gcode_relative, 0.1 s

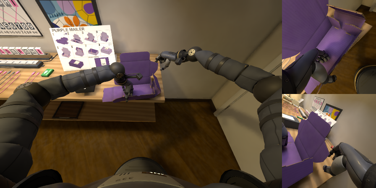R 690 -116 934, 16 36 -92, 67 65 37, 20, tips 15 22 125, 16 71 125, 6 44 75, -10 40 66, -21 39 60. L 516 76 831, -40 2 -92, -89 21 39, 60, tips 15 -9 124, 21 -85 125, 4 -83 125, -13 -85 122, -28 -87 109. Base. Head 0 52. Camera 121 0 1362, 62 0 -79, 0 -100 0

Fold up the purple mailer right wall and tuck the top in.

T1 G91 G1 X0.0 Y0.0 Z0.0 A0.0 B0.0 C0.0 S20.1
T2 G91 G1 X0.0 Y0.0 Z0.0 A0.0 B0.0 C0.0 S54.1
